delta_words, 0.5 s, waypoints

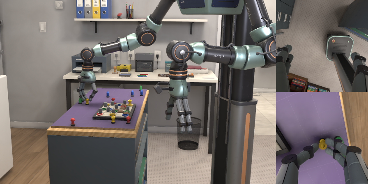R -266 418 1774, -3 100 1, -93 -3 36, 13, tips 0 -16 146, 12 15 147, -12 14 147. L 131 336 1087, 0 100 0, -30 0 96, 126, tips 0 75 145, 12 -74 147, -12 -74 147. Base. Camera 464, 0 21 98, 100 -1 0

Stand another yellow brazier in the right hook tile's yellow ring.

R down 2 tipaway 0 close 13t500506498i500496499m500495498 L right 0 tipaway 0 B500500500
